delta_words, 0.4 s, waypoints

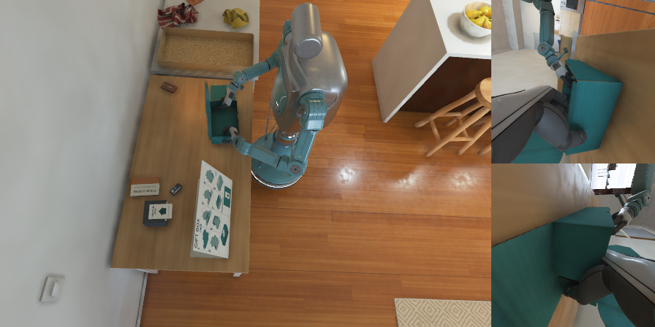R -81 1518 1066, -76 65 -4, 6 0 -100, 0, tips 13 39 124, 21 50 125, 5 53 125. L -32 1478 821, -65 75 14, 0 18 -98, 32, tips 14 -23 124, 21 -72 125, 4 -69 125. Base. Camera 1544, 6 91 41, 100 -6 0

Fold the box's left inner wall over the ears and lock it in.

R down 1 away 1 tipleft 1t504528486i499483491m500490494 L right 32 up 47 away 4 tipnear 5 ccw 5 tipright 6 open 4t501502501i499499501m500497501 B500500500
